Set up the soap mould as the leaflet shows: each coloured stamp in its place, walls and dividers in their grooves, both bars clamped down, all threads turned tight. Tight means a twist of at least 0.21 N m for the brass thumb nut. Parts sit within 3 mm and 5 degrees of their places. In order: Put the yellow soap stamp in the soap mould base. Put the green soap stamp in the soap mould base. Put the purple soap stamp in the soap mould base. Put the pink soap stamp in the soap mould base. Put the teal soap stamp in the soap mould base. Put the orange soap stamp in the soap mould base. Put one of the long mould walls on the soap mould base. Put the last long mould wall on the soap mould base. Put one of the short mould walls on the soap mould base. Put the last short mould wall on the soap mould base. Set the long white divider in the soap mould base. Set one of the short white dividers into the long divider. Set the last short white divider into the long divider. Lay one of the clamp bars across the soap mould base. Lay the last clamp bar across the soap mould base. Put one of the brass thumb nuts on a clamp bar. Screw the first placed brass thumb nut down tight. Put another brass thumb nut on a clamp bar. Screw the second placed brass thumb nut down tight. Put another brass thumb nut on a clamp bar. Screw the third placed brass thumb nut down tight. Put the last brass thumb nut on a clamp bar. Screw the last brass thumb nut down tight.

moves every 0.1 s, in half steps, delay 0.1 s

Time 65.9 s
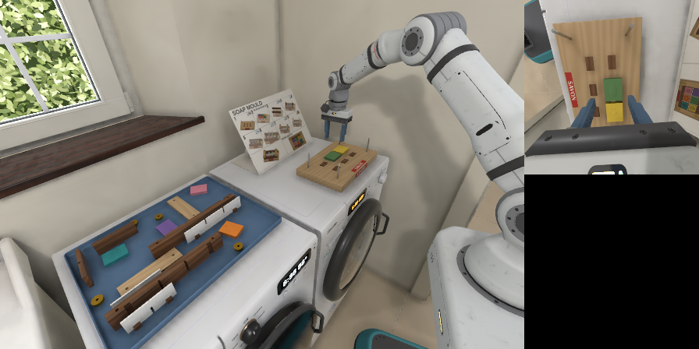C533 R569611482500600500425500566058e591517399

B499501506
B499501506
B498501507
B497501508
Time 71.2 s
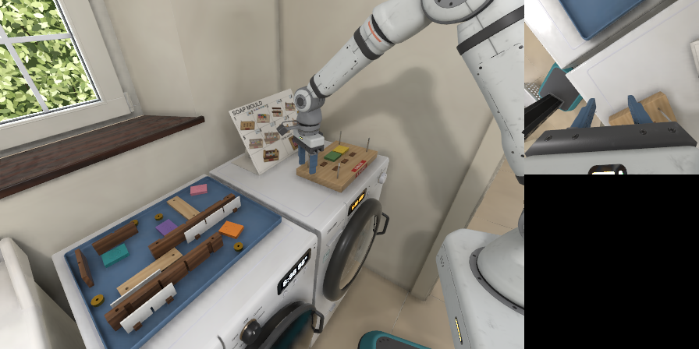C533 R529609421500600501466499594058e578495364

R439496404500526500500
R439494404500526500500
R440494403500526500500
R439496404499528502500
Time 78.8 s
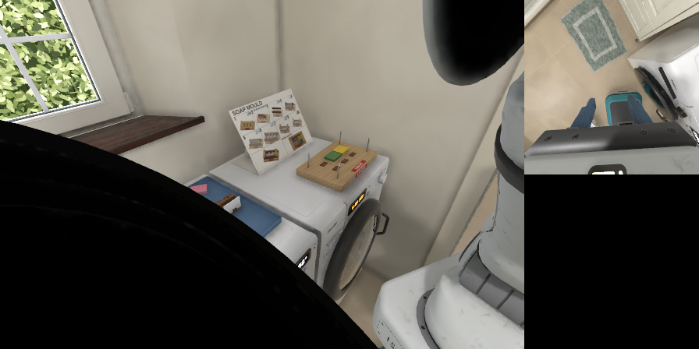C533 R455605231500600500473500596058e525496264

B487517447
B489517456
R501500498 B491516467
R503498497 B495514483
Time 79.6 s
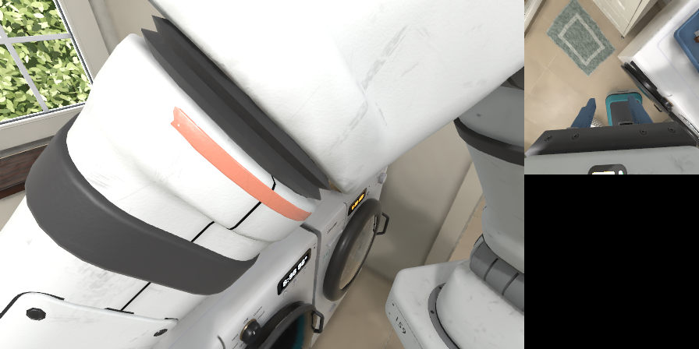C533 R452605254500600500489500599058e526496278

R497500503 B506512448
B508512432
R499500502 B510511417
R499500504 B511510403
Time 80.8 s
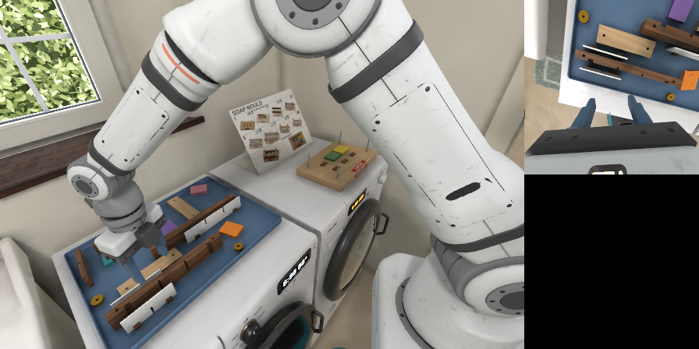C533 R435605334500600500540500592058e512496314

B514488392
R501498498 B515484412
R499502502 B513482432
B509480446
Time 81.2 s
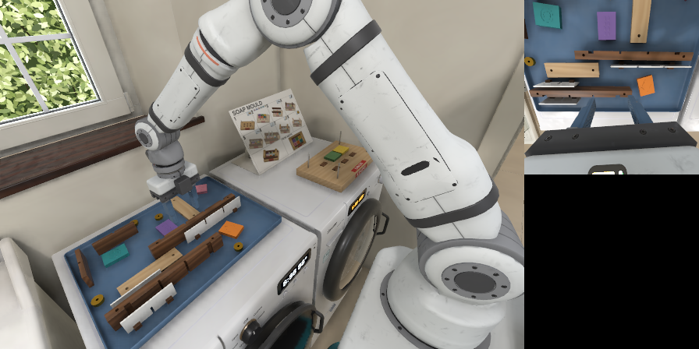C533 R443605373500600500563500578058e512496334

R499498494 B507477464
R501500498 B504475478
R500498497 B501473486
R498498496
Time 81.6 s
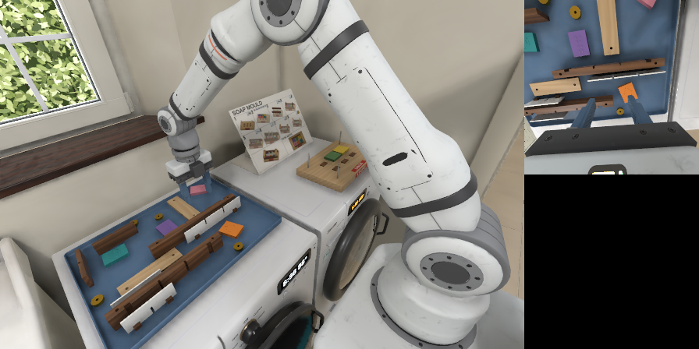C533 R447605387500600500570500571058e512496344

hold
hold
hold
hold
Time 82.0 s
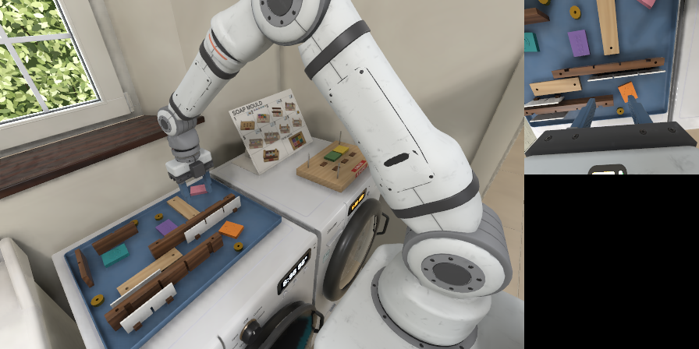C533 R447605387500600500570500571058e512496343

hold
hold
R483506502500500500504 B500500500
R464514507500498500500
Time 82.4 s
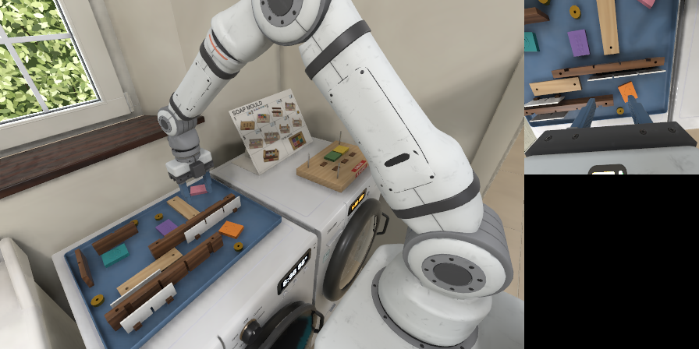C533 R447605387500600500570500571058e512496343

R437526511
R417534513500496500500
R403540515500494500500
R399540516
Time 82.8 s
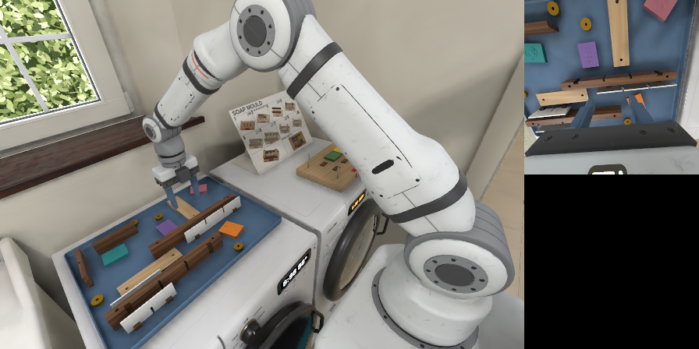C533 R433610389501600500569500572062e504504346

R404542517500496503500
R411544515500496503500
R432546512
R451550507500498500500
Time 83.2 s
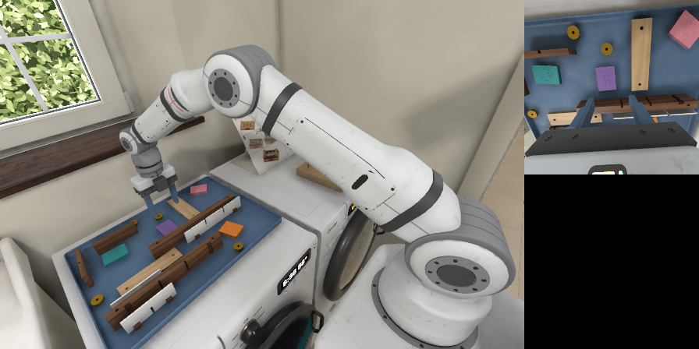C533 R415619392500600500567500574062e491521350

R476548504
R492540501
R500524500
hold
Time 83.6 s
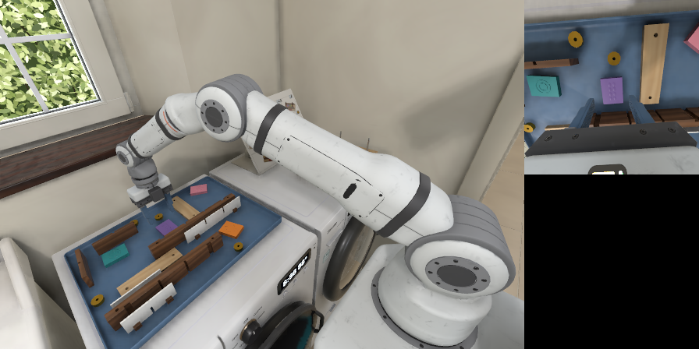C533 R410628393501600500566500575062e485532352

hold
hold
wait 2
R502516501
R503536503
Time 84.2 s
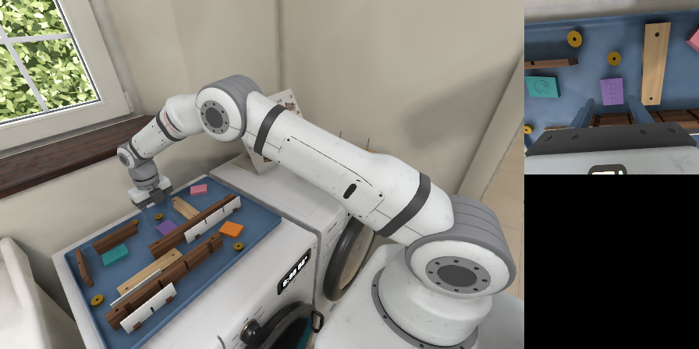C533 R410629393500600500566500575062e485533352

R503550503
R502552501
R500542500
R501532498
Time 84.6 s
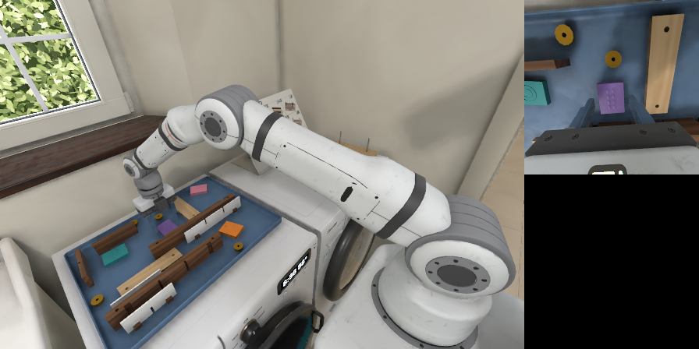C533 R410638393500600500566500575062e483537353

R500516500
hold
hold
R500500500502500501460
R500500500500500500460
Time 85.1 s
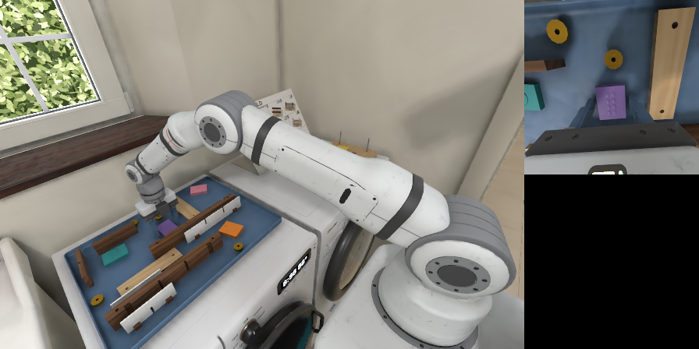C533 R410642393500600500566500575062e482540354

R501498498500500500460
R500498500500500500460
R500500500500500500490
R500500500500500500490
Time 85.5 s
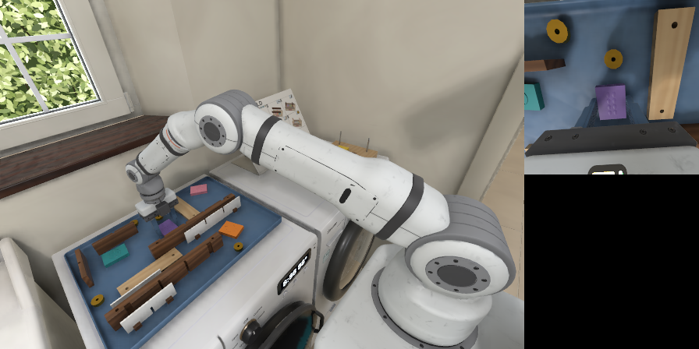C533 R410642393500600500566500575049e482539354

R500500500500500500490
hold
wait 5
R501480498
R500458500
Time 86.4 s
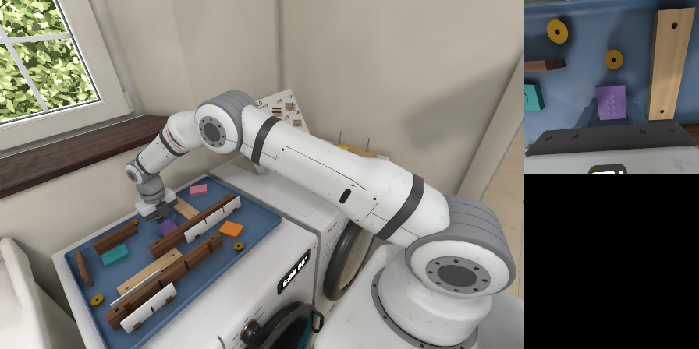C533 R410642393500600500566500575049e482539354

R500438500
R504432501500498500500
R515432507500496500500
R529436515500492500500
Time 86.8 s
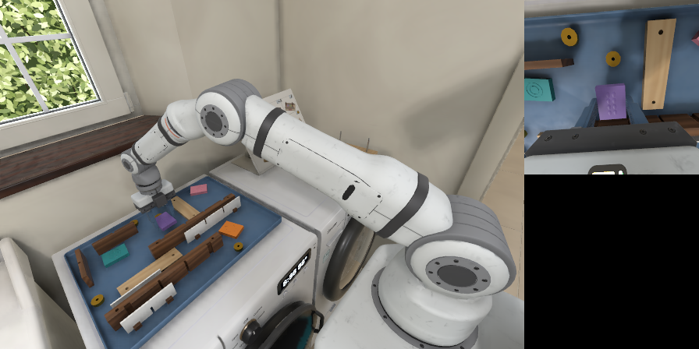C533 R411631393500600500566500575049e485533353

R554448528500484500500
R575460540500476500500
R593474550498472499500
R601482553498470499500
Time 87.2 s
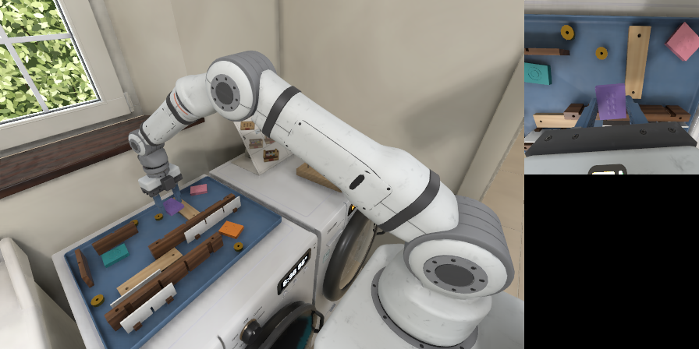C533 R420621398500600500558500582049e492522354

R604488556500470500500
R604488556500470500500
R605488554500468500500
R604488553500468500500
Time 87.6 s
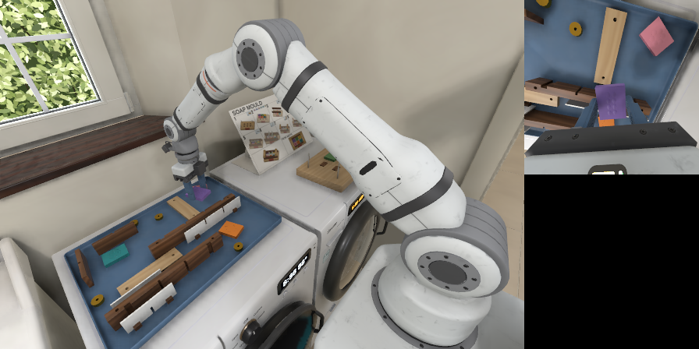C533 R441618409499600500539500592049e504513359

R605488554501468498500
R604488556501470498500
R603490554500470500500
R603490554500468500500
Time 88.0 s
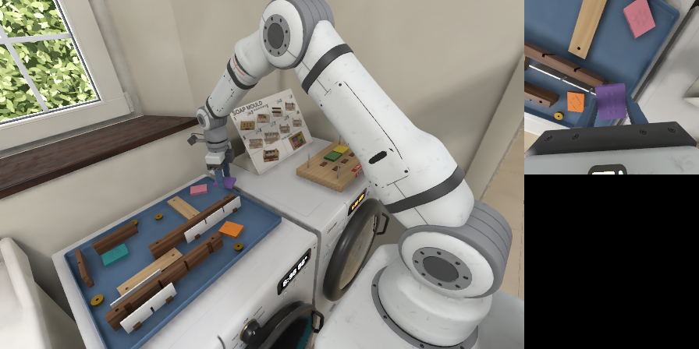C533 R462616420500600500518500598049e515506363

R603488554500468500500
R604488556500468500500
R604488556500468500500
R604490556500468497500
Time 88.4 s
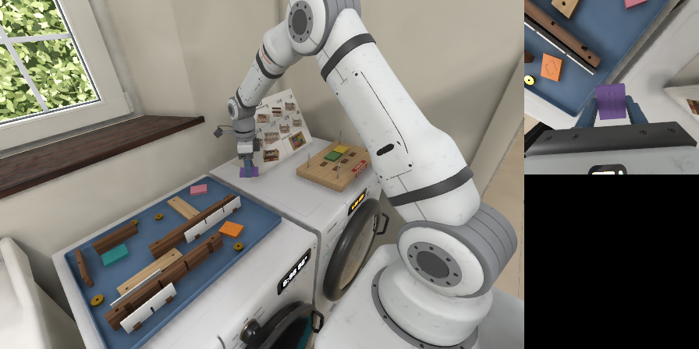C533 R483614432499600500496500600049e526503367

R603490554501470498500
R603490554500470500500
R604488553500468500500
R604488556500468500500
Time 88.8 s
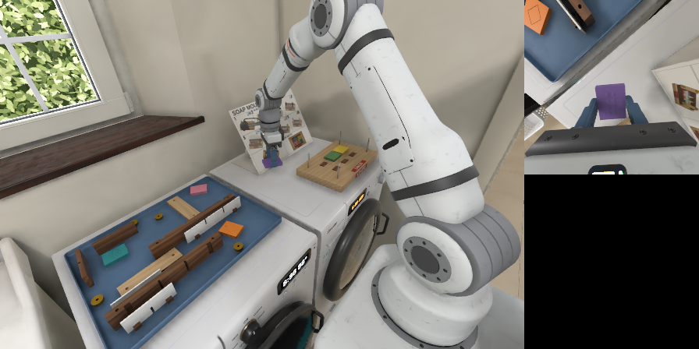C533 R504612443500600500474500597049e536502372

R601488556501468498500
R603490554500470500500
R603490554500468500500
R604490556500468500500
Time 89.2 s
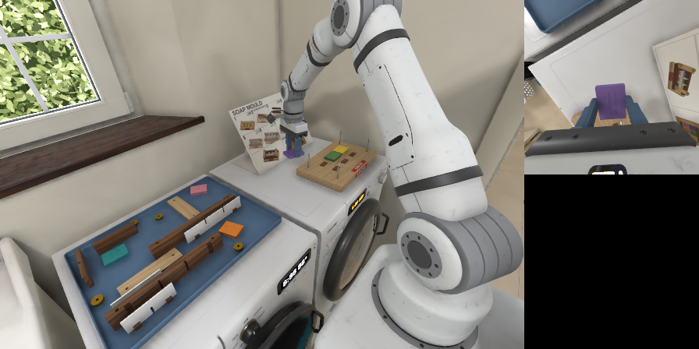C533 R525609454500600500453500588049e546503377

R604490556501468498500
R601494553500470500500
R588510548502474501500
R569528538502480501500
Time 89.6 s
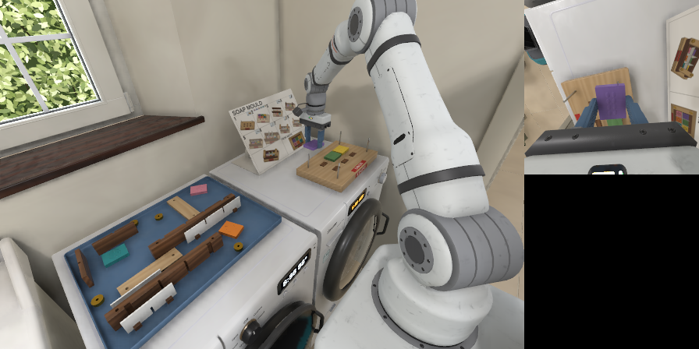C533 R547608465500600499435500576049e556507383

R545548524501486498500
R526560513501492498500
R509568505
R502568501
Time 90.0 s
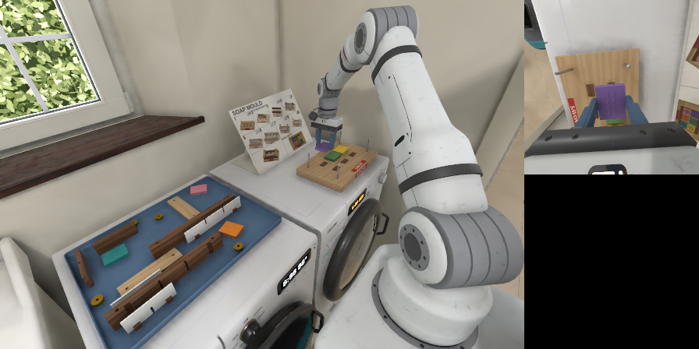C533 R557616470500600500427500568049e561514389

R498560499500500500500
R498548499
R501528498
hold
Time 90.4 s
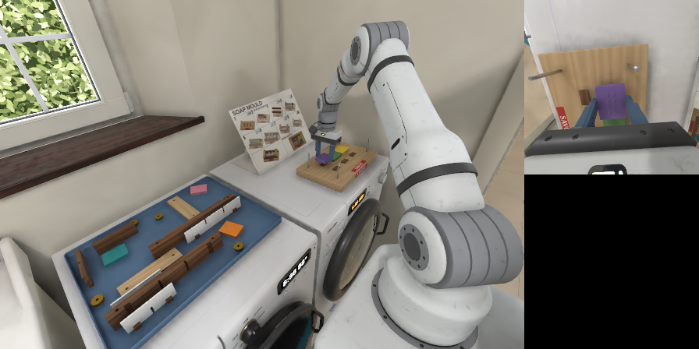C533 R557629470500600500427500568049e561519393

hold
R500498500
hold
R499502502
R499508502
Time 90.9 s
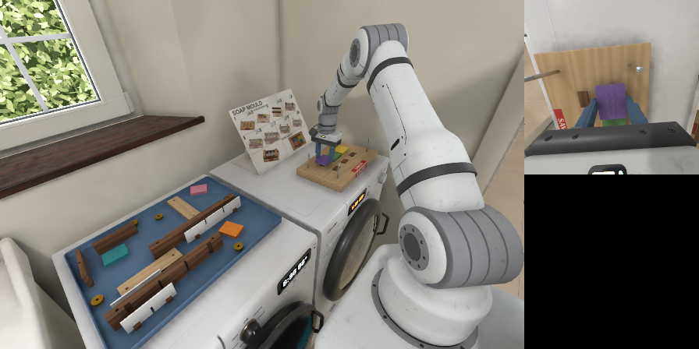C533 R557630470500600500427500568049e561520393

R499514502
R500514500
R500512500
R500512500
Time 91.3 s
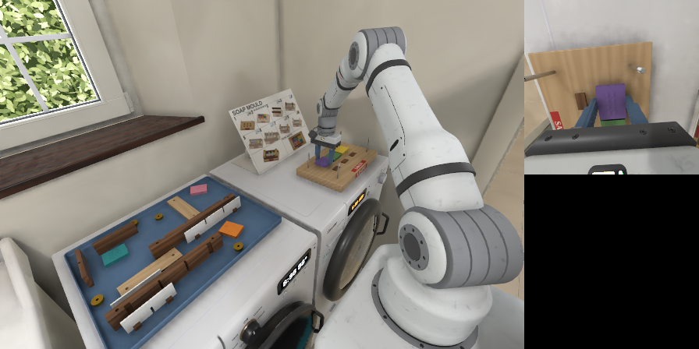C533 R557632471500600500427500568049e561521394

R500510500
R500508500
hold
hold
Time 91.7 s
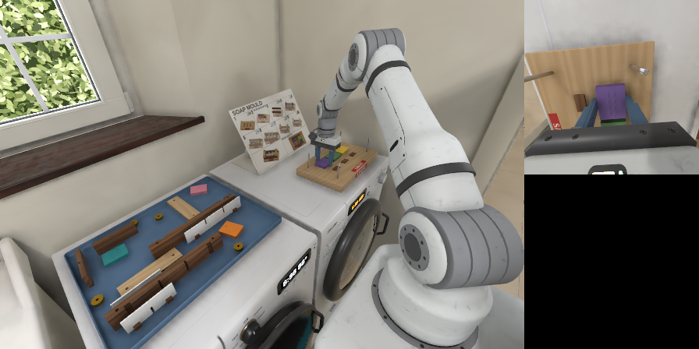C533 R557634471500600500427500568049e561522394

R500504500500500500510
R500504500500500500509
hold
hold
R500498500
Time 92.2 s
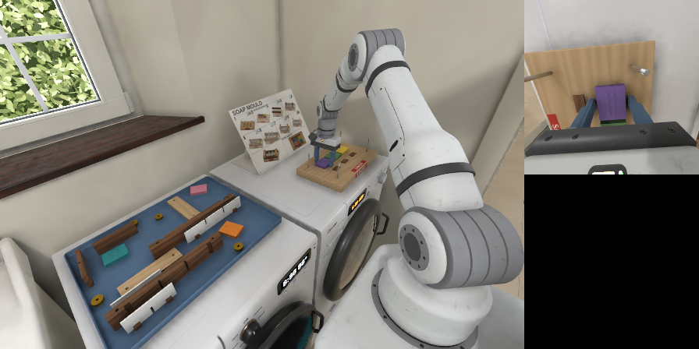C533 R557634471500600500427500568059e561522395

hold
hold
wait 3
R500480500
R500458500
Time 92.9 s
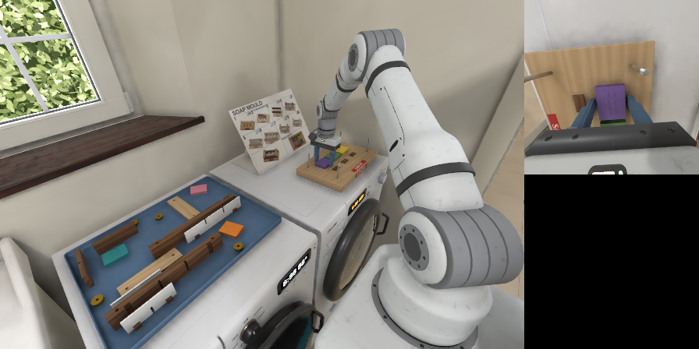C533 R557634471500600500427500568058e561522395

R500430500
R498416499500502500514
R487410497499506502500
R469418493499514502500
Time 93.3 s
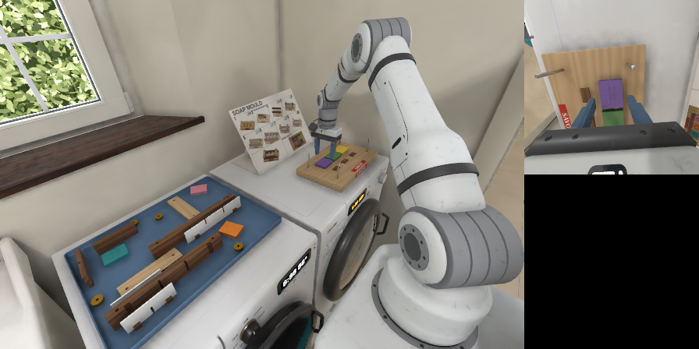C533 R557622471500600501427500568058e561516391

R442444489497526500500
R420472484497538500500
R400496481497546500500
R390508478499552502500
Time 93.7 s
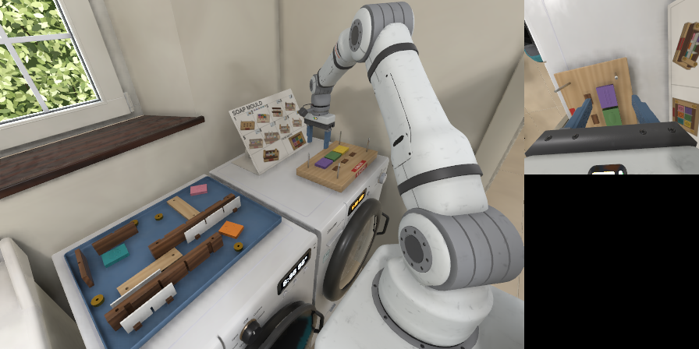C533 R547610469499600499439500580072e556511386

R385514477499554502500
R385516477499554504500
R387514478499554504500
R387514478500554503500
